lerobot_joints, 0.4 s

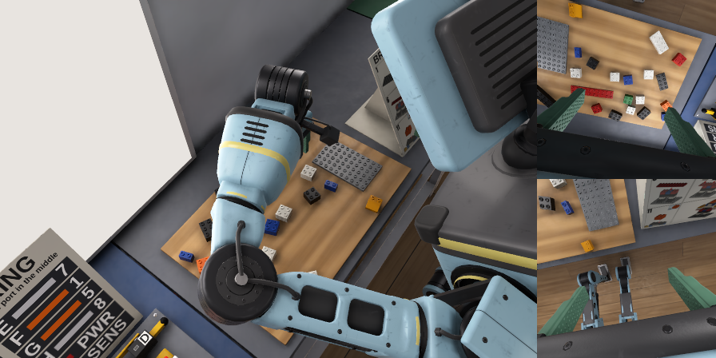R joints 121 46 -62 140 112 -108 97, 318 -185 986, 0 0 -100, 0 -100 0, 110. L joints 139 31 -88 101 -73 98 -109, 485 120 1013, 0 0 -100, 0 100 0, 110. Torso joints 346. Base. Camera 173 524 1741, 37 -41 -83, -80 -60 -6
{"right_j1.pos": 121.0, "right_j2.pos": 46.2, "right_j3.pos": -61.8, "right_j4.pos": 139.8, "right_j5.pos": 111.9, "right_j6.pos": -107.8, "right_j7.pos": 97.0, "right_grip.pos": 100, "left_j1.pos": 139.3, "left_j2.pos": 31.4, "left_j3.pos": -88.0, "left_j4.pos": 101.2, "left_j5.pos": -72.5, "left_j6.pos": 98.0, "left_j7.pos": -108.7, "left_grip.pos": 100, "t1.pos": 346.0, "forward.pos": 0.0, "left.pos": 0.0, "turn_left.pos": 0.0}

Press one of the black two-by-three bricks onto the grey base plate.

{"right_j1.pos": 121.0, "right_j2.pos": 46.0, "right_j3.pos": -61.9, "right_j4.pos": 139.7, "right_j5.pos": 111.9, "right_j6.pos": -107.8, "right_j7.pos": 97.1, "right_grip.pos": 100, "left_j1.pos": 139.2, "left_j2.pos": 31.5, "left_j3.pos": -88.0, "left_j4.pos": 101.3, "left_j5.pos": -72.6, "left_j6.pos": 98.0, "left_j7.pos": -108.7, "left_grip.pos": 100, "t1.pos": 346.0, "forward.pos": 14.1, "left.pos": -9.2, "turn_left.pos": -0.6}
